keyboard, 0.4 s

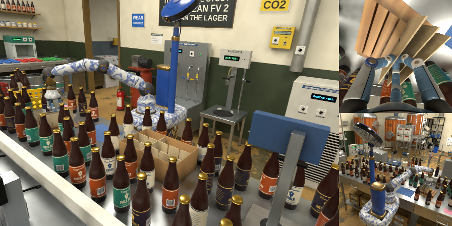R -733 515 1333, 0 100 1, 70 0 -72, 0, tips 0 -8 146, 5 5 146, -6 5 145. Base. Camera 632, 2 34 94, 100 -5 0

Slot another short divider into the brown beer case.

> r42 z17 index 0 -1 0
